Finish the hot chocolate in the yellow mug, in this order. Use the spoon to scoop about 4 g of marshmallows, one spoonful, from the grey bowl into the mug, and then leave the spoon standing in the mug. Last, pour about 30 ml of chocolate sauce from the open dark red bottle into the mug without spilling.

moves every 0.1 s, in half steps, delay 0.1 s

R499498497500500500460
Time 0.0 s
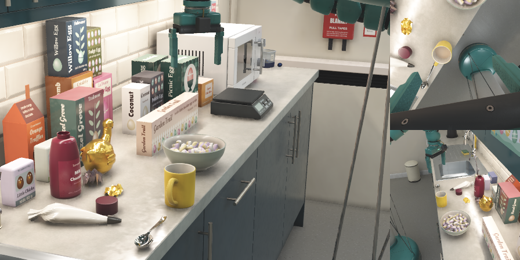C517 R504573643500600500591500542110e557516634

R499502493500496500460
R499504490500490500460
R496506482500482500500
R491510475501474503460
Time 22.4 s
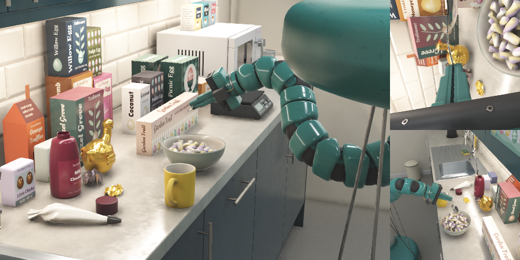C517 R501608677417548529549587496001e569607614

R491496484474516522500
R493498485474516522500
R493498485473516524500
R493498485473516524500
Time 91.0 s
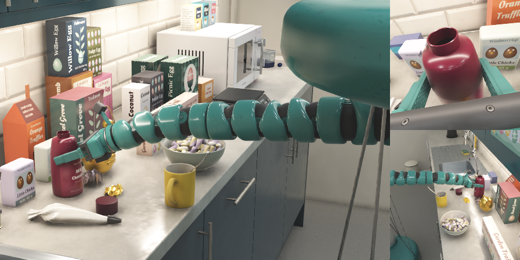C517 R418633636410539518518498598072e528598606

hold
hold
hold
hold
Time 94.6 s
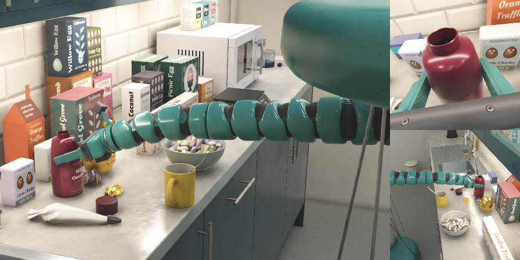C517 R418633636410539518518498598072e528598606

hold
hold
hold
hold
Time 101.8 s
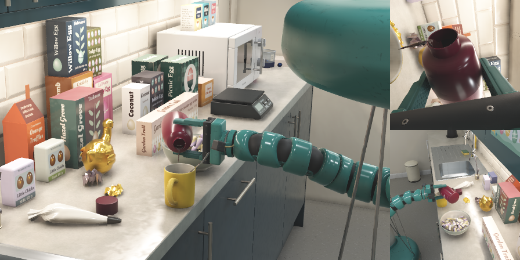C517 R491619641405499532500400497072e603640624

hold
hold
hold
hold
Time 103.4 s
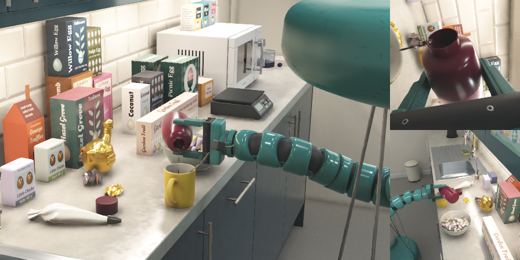C517 R491619641405499532500400498072e603640624

hold
hold
hold
hold
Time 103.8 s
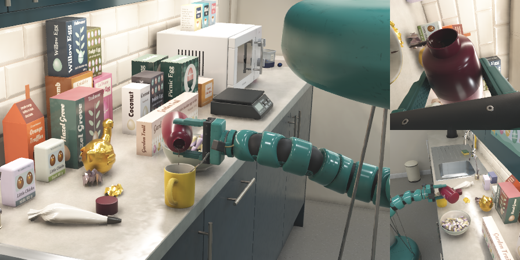C517 R491619641405499532500400498072e603640624

hold
hold
hold
hold
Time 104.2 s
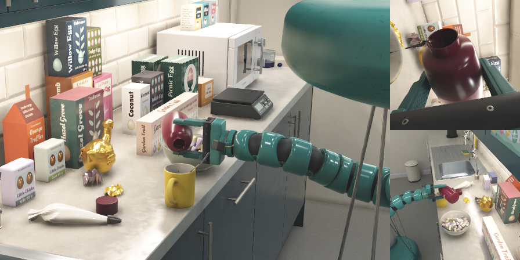C517 R491619641405499532500400498072e603640624

hold
hold
hold
hold
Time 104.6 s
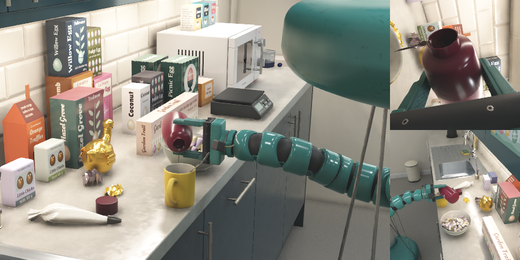C517 R491619641405499532500400498072e603640624

hold
hold
hold
hold
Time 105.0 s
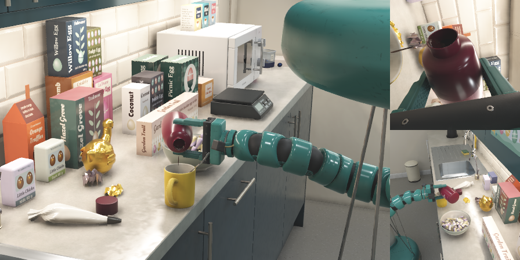C517 R491619641405499532500400498072e603640624

hold
hold
hold
R498496499485500499500
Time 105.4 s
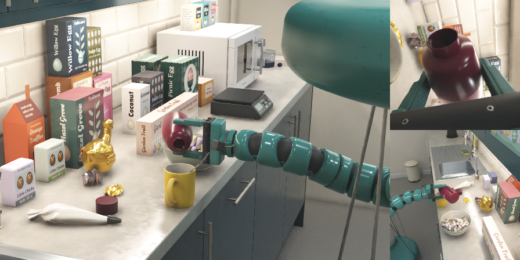C517 R491619641405499532500400498072e603640624

R499496502470500500500
R499496502466500500500
R499498502467500498500
R498498499472500496500
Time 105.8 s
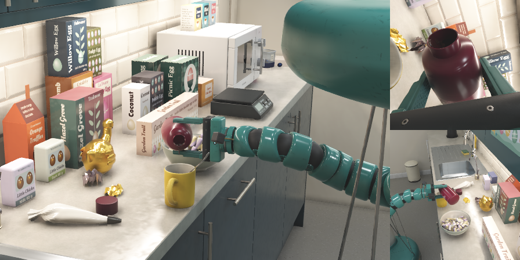C517 R491619641405507532499402519072e602637625

R499498497480500498500
hold
R500500496497500501500
hold
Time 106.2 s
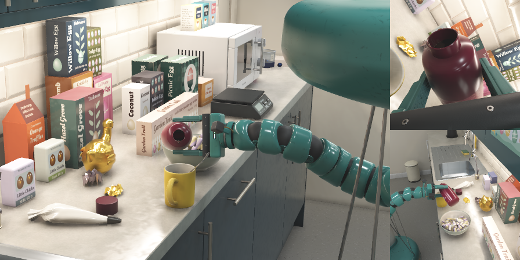C517 R490620641406512530498405531072e601637625

hold
hold
hold
hold
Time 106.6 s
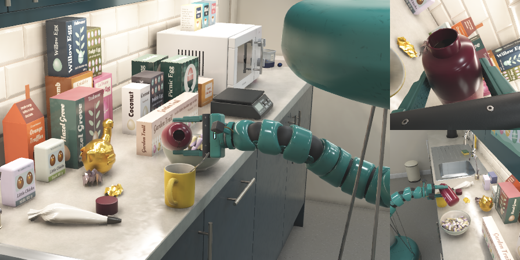C517 R491620641406512530498405531072e601637625

hold
R499496497497500501500
R499494497493500501500
R499492497482500499500
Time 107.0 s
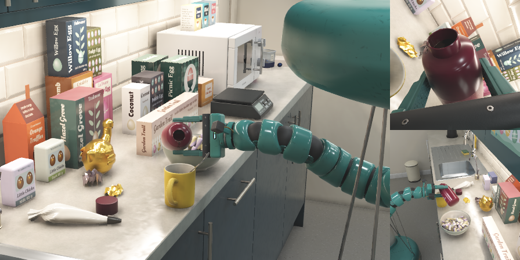C517 R490620641406513530498406534072e600637625

R499488497474500497500
R492476498469502499500
R480462503467502502500
R466446509464504503500
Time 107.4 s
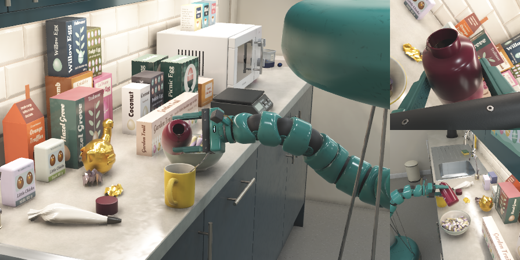C517 R489616642406520527497415552072e594634626

R454436514463506505500
R444436510465508506500
R435448506465508506500
R424466497464508503500
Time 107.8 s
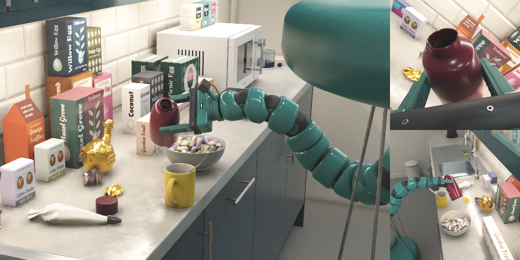C517 R479605644406525525502433574072e577625625

R413476489464510503500
R405490482463512500500
R402496479463512500500
R402496476465510501500
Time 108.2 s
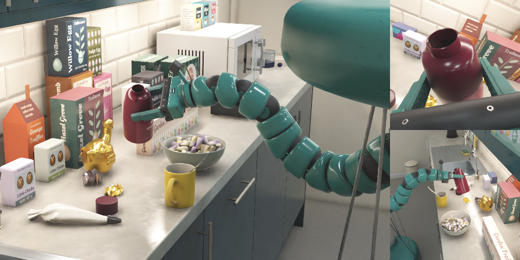C517 R460601642407530523507456589072e557617617

R403498477465510501500
R402498479463512500500
R404506479463512500500
R413520480468510501500
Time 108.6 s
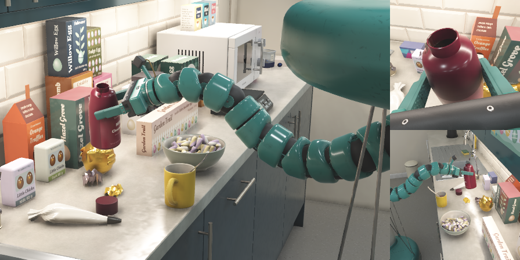C517 R438601638409535520514482597072e540605609

R425536487475508500500
R446554491484504500500
R463568496491504500500
R476572503
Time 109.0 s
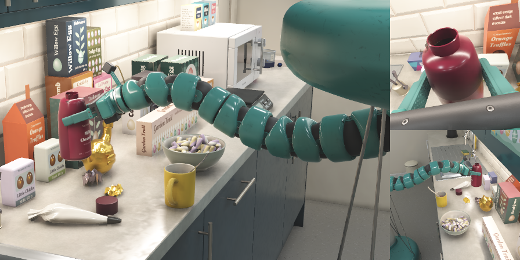C517 R422610635409538518518498598072e531599605

R483574502
R489568508
R491558504
R497544505501500498500
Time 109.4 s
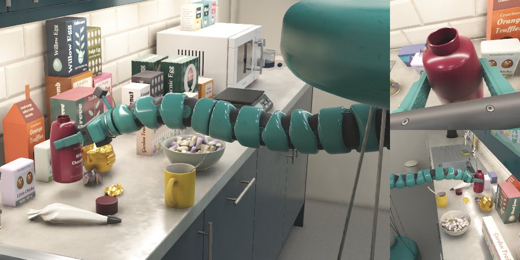C517 R418625636409538518519499598072e529599606

R504534505e492480507
R507522504503500499500e493484505
R506516501e496480511
R508508502503500499500e497482514
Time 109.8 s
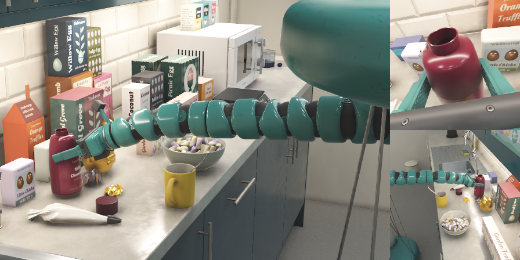C517 R417632636410539518519498598072e528595608

R507506499e498494508
Re500500504
R504500500498500499500
hold
